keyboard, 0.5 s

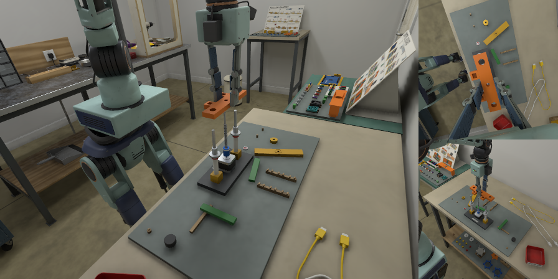R 24 212 528, 0 100 -2, 84 -1 -55, 32. Base. Camera 475, -4 53 84, 100 7 0

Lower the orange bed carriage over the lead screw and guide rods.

> a4 f20 w17 q1 x32
